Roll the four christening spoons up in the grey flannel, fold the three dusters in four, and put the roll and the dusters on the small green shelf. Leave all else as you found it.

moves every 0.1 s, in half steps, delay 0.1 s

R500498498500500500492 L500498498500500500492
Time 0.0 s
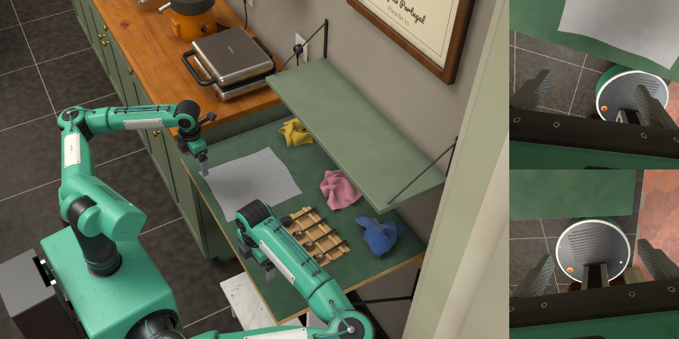C546 R486832477500600500556500417110e537790401 L433841587500600500556500417110e342799594

R506504504504500494500 L518500488504502494500
R518510514508502486484 L549502475508502486491
R526516521512504482500 L567504465510502482500
R528516523512504482492 L573506466512504482492
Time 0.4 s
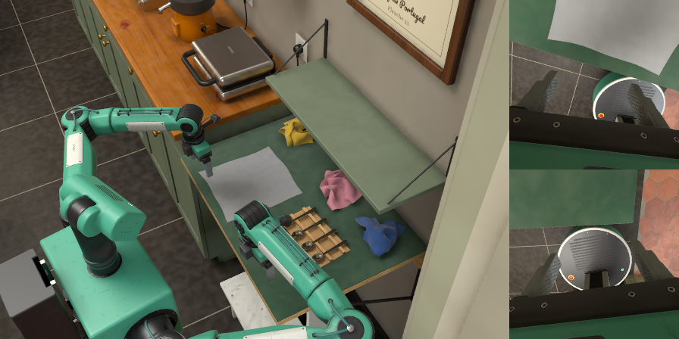C546 R488834479506600504555500417093e536790401 L440842584506600504556500417093e345800595

R527516525512504480500 L573506466512504480500
R525516525512502480492 L571506466512504478492
R524516523512502480500 L569506465512504480500
R526514523512504480491 L571504466512504480491e552508505
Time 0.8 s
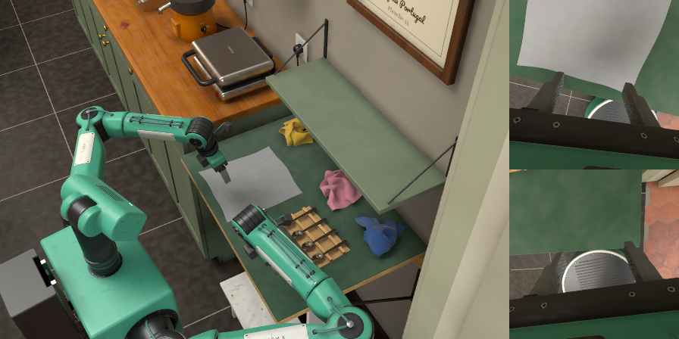C546 R494838485521597513553500415077e536790403 L457844577521597513553500415077e355802596

R528514523514504480500 L571504466510504480500e552508503
R526516523512502480492 L571504466510504480492e556506501
R526516523512502480500 L573506464512504480500e560514499
R526514523512504480500 L571504466512502480500e560516497
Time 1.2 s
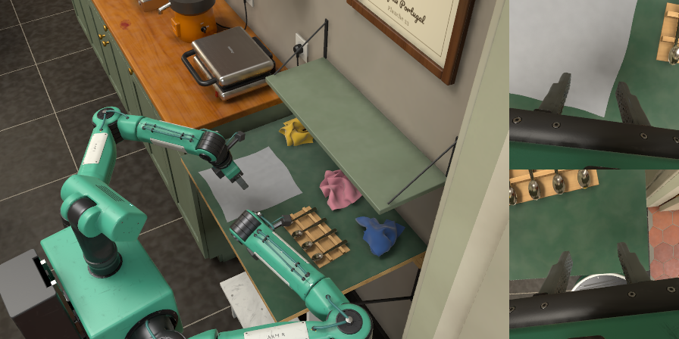C546 R500842490535591520551500414060e536792405 L473845570535591521551500414060e367803597

R518510516510504484500 L551502475508502484500
R508506506 L520502488
R500498500 L502498496
hold
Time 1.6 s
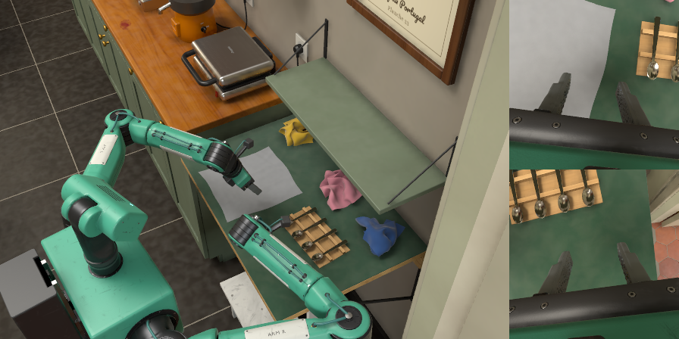C546 R504844494544586525549500413060e536793407 L482846566543587524549500413060e376806597

hold
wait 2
R498498496 L498498498
hold
hold
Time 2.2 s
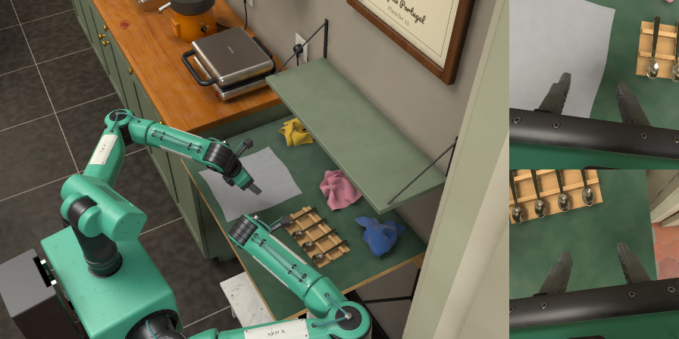C546 R504844493544587525549500413060e536793407 L481846566543587524549500413060e376806597

R500498498 L504498494500500500495
L538506479498498506500
L577516464494498510495
L593522456494498512500
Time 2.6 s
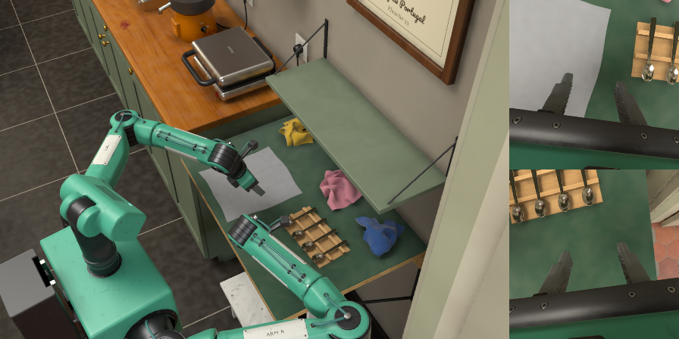C546 R503843493544586525549500413060e536793407 L487847563541588523550500413050e381806596

L585524460494498514495
L573522464492498512500e595504466
L565520467492498512496
L559522473494498512500
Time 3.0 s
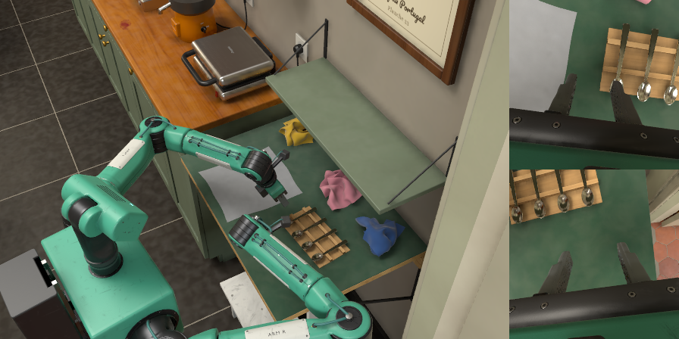C546 R504844493544587525549500413060e536793407 L505853555531593518552500414041e404808590

L553526477494498512495
L542526485492498512500
L532524491492498512500
L520526496496498508500
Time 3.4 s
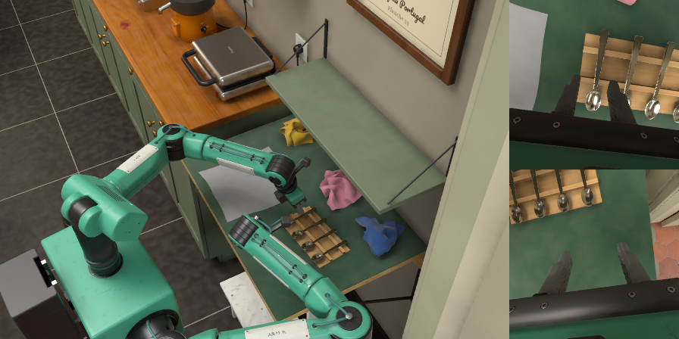C546 R504844493544587525549500413060e536793407 L516859551521597513553500415036e419810582

L514528500498498504500
L510532504498498502500
L506532504500500500497
L502526502
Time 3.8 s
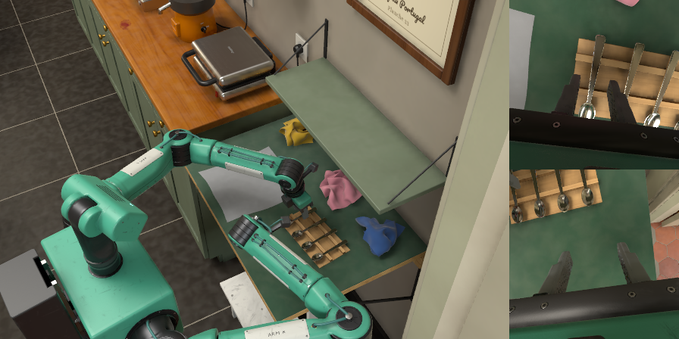C546 R504844493544587525549500413060e536793407 L520866552517598511554500416036e423813579

L500520500500500500500
L500514498
L500510498e506500496
L498506500
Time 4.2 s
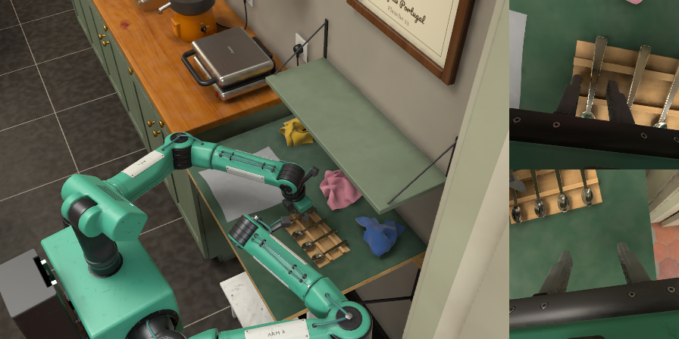C546 R504844493544587525549500413060e536793407 L520871552517598511554500416033e423816578

L498502500
hold
hold
hold
L498498498500500500487
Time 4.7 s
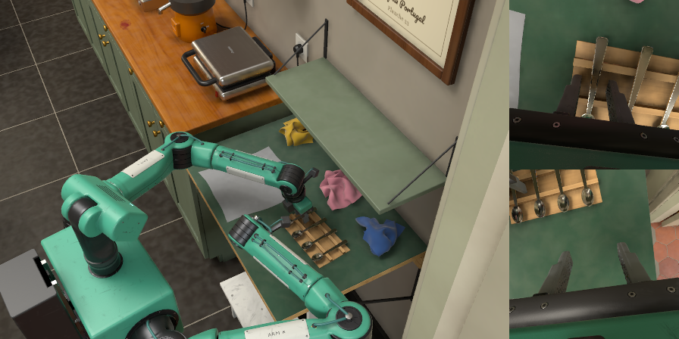C546 R504844493544587525549500413060e536793407 L520872552517598511554500416033e423816578

L498500500500500500477
hold
hold
hold
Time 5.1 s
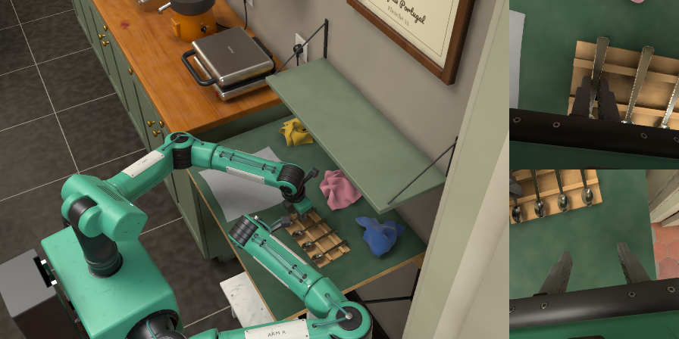C546 R504844493544587525549500413060e536793407 L520872552517598511554500416010e423816578

L498498498500500500490
hold
hold
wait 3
L498480498
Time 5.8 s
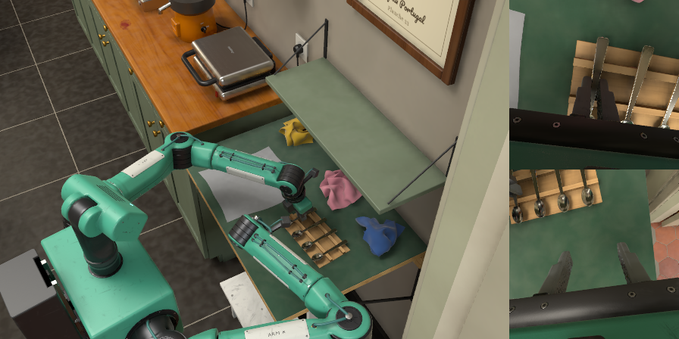C546 R504844493544587525549500413060e536793407 L520872552517598511554500416009e423816578

L498464498
L496458498
L496462498
L496470498
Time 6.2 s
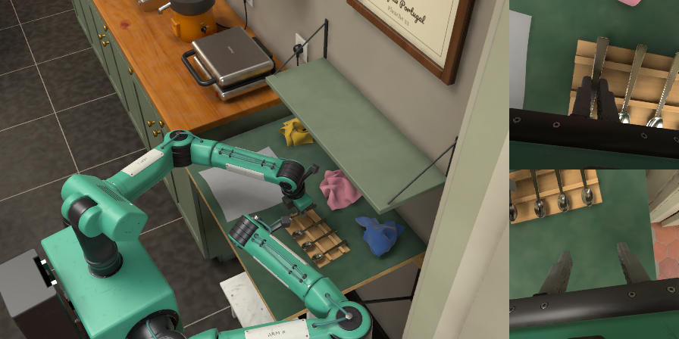C546 R504844493544587525549500413060e536793407 L520866552517598511554500416009e423813579

L494480498500502500500
L492490500500514500500
L490496502500526500500
L484498508500530500500
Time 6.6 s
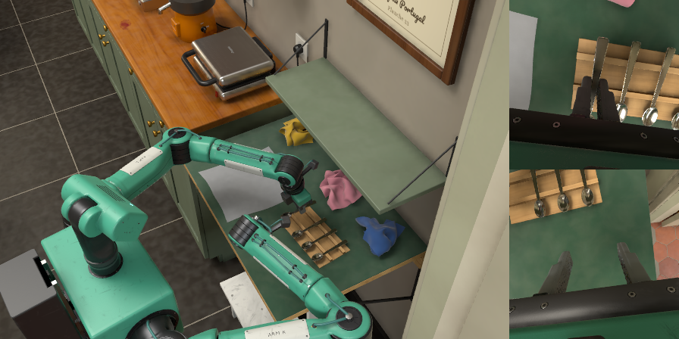C546 R504844493544587525549500413060e536793407 L519862552518598510550500413009e423812579

L478498512500530500500
L474498513500532498500e470494519
L470498517500532498500e468498519
L466498521500532500500e464504519
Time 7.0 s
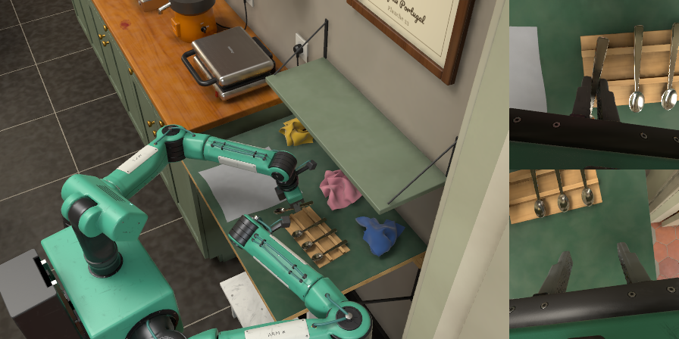C546 R504844493544587525549500413060e536793407 L515862554520598506528500404009e417811583

L463500523498530502500e462502519
L461498527500530500500
L457498531500530500500
L455498531500530500500
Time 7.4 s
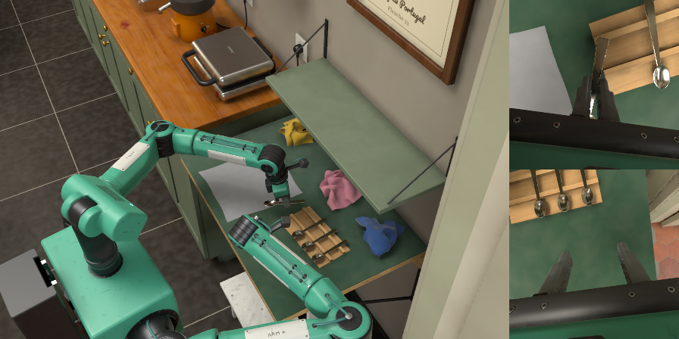C546 R504844493544587525549500413060e536793407 L507862560521598501504500400009e407811588

L455498533500532500500
L453498533500532500500
L453500533500530500500
L453500533500532500500
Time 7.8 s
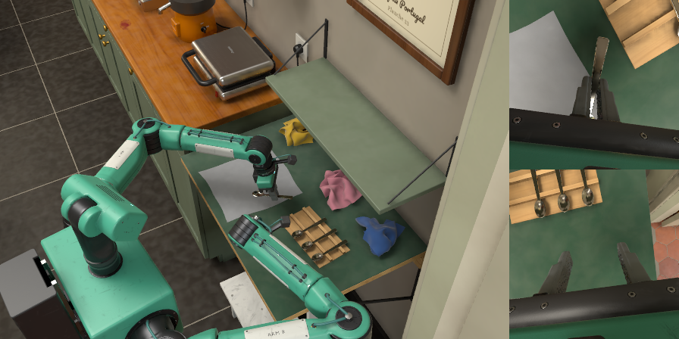C546 R504844493544587525549500413060e536793407 L497862567521598496480500402009e396812592

L453500535500532500500e456494511
L453500535500530500500
L453498533500530500500
L455500531500532502500
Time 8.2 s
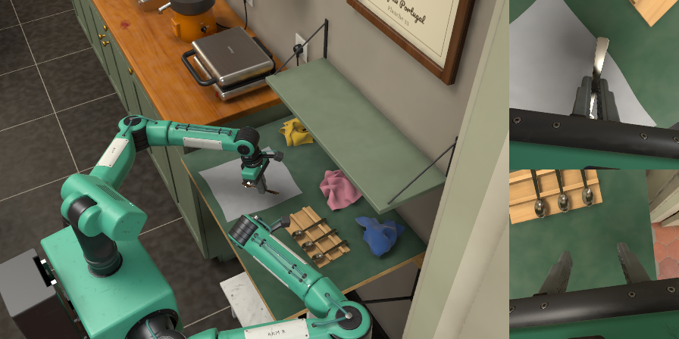C546 R504844493544587525549500413060e536792407 L487862575519598491458500409009e385811595

L459498529500532500500
L463498527500530500500
L465500525502532500500
L470500521502532500500
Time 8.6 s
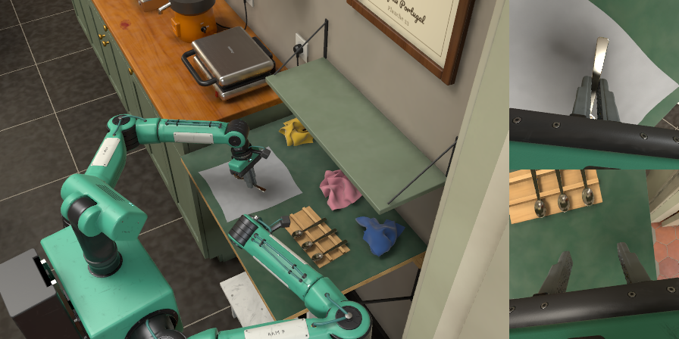C546 R504844493544587525549500413060e536793407 L478863582516598486437500422009e376811596

L472500519500530500500
L476500515500530500500
L482500514500530500500
L488500508500530500500e506498500
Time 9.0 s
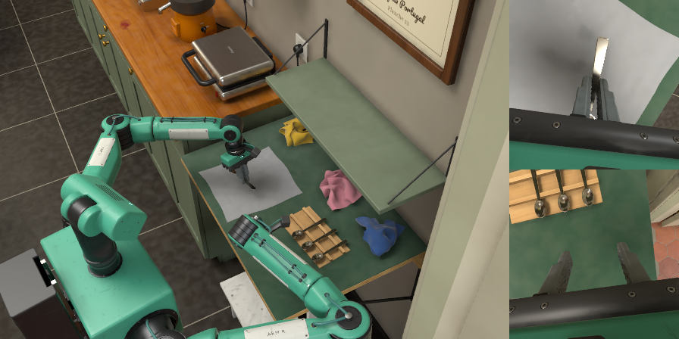C546 R504844493544587525549500413060e536793407 L472863587513598483420500440009e372811596

L492502504502528500500e508496500
L496506500502518500500e508498500
L498510498
L500516498
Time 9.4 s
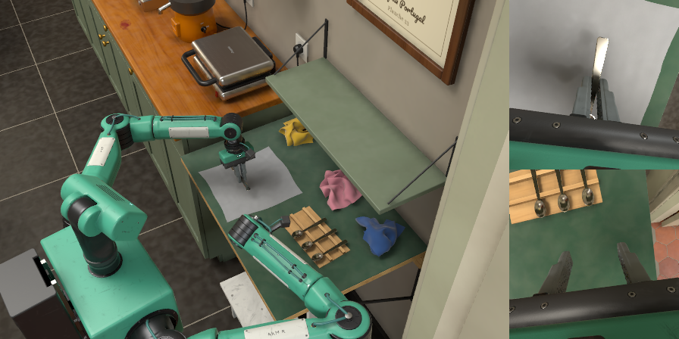C546 R504844493544587525549500413060e536793407 L470864588509598481410500456009e372810596

L500524498
L500528498
L498526498
L498516498
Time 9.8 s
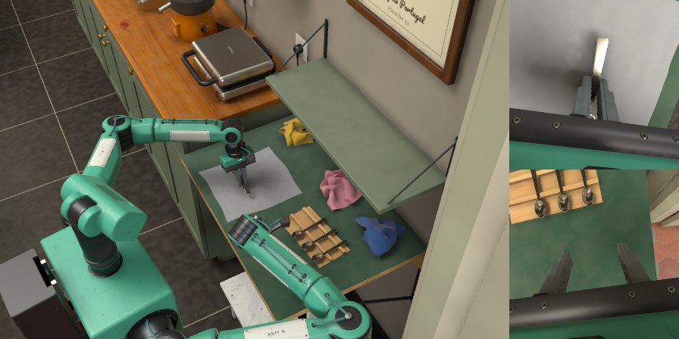C546 R504844493544587525549500413060e536793407 L470870589509598481410500457009e372812596

hold
L500498498500500500500
hold
hold
L498500498
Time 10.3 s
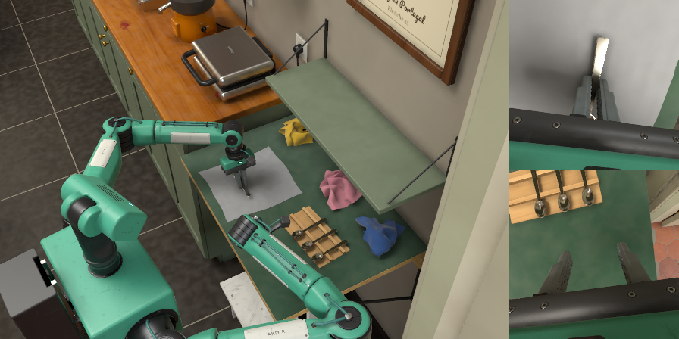C546 R504844493544587525549500413060e536793407 L470872589509598481410500457009e372813596

L498502498500500500510
hold
L500498498500500500503
hold
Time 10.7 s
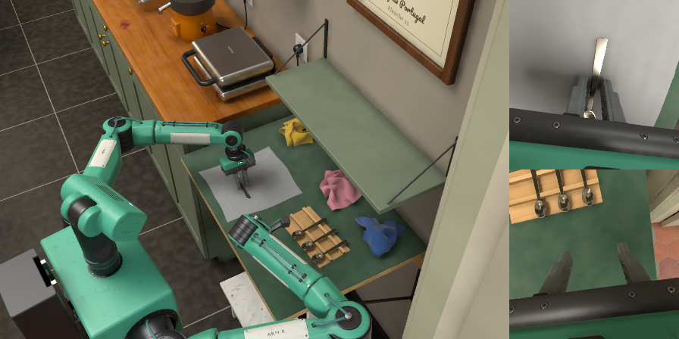C546 R504844493544587525549500413060e536793407 L470873589509598481410500457022e372813596

hold
hold
L500478498500500500504
L500458498500500500508
L500454496
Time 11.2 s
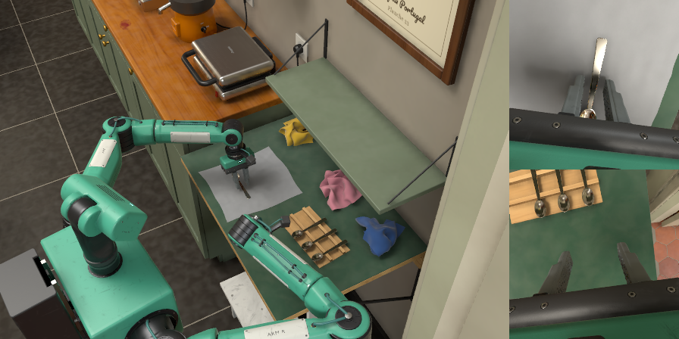C546 R504844494544587524549500413060e536793407 L470870589509598481410500457030e372813596

L500464496500498500500
L502478494500488500500
L504490492500476500500
L510496486500470500500
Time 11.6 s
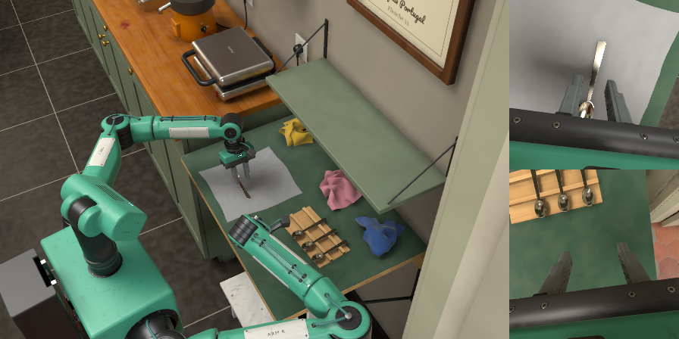C546 R504844493544587525549500413060e536793407 L471864588510598482413500451030e372811596

L516496480500468500500
L523494474500468500500e520498498
L527494469500468500500e524498499
L533496465502468500500e528496499
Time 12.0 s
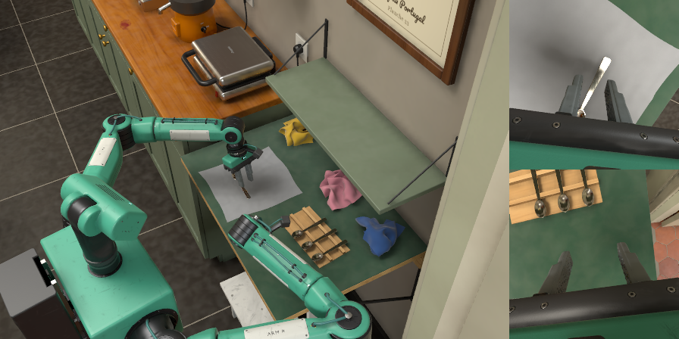C546 R504843493544587525549500413060e536792407 L475863584514598484428500431030e373810596

L535496463502470500500e536502497
L541494459500470500500e540504495
L541496455500468500500
L545496453500468500500
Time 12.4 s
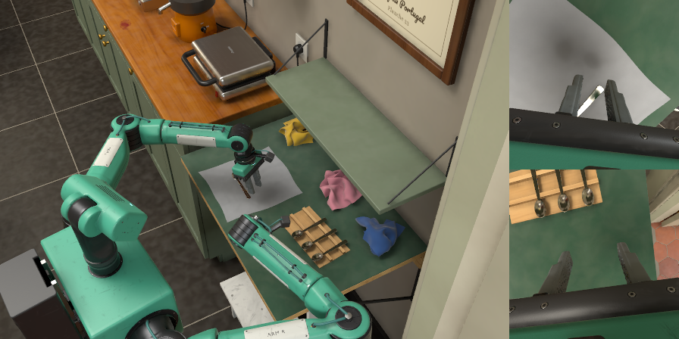C546 R504844493544587525549500413060e536793407 L483863576517598489446500416030e380810596

L547496453500468500503
L547496451500470500500
L547496451500470500500
L549498451500468500500
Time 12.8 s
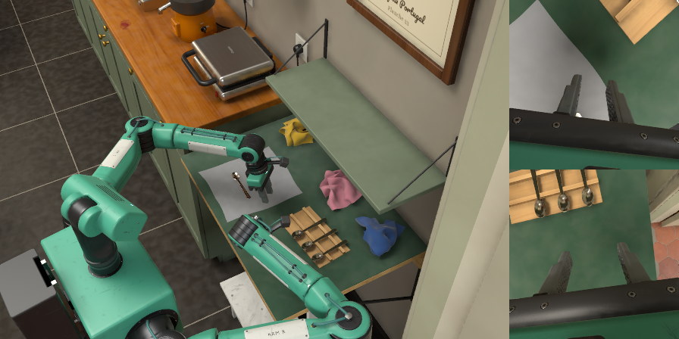C546 R504844493544587525549500413060e536793407 L494862565520598493468500405033e392811593

L551498451500468500500e562496479
L551496451500470500500
L549494453500470500500
L547498453500468500500
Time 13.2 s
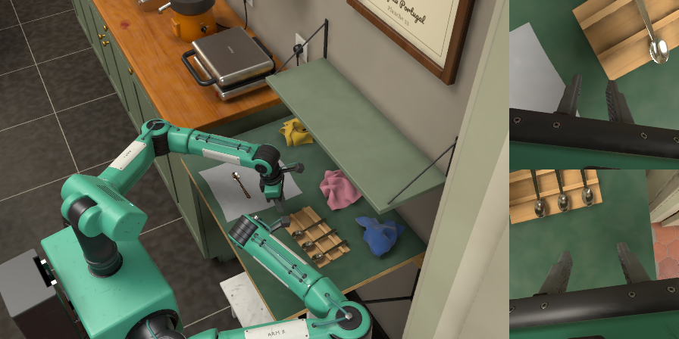C546 R504844493544587525549500413060e536793407 L505862555520598498491500400033e405811589

L547498457502468498500
L543498461502468498500
L541496465500468500500
L537496469500470500500
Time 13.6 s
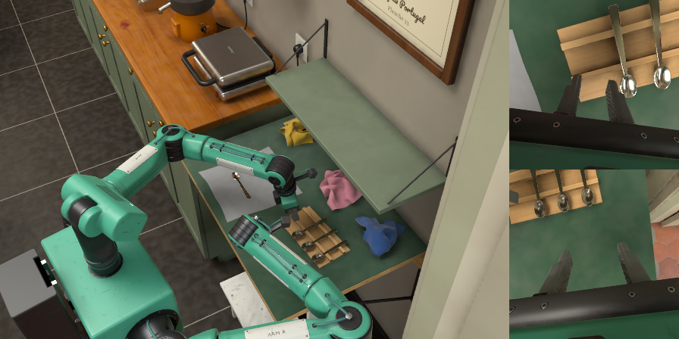C546 R504844493544587525549500413060e536793407 L515862546520598503516500401033e418812582

L535498473500470500500
L528498479500468500500
L524498483500470498500
L520498490500470498500e528496479
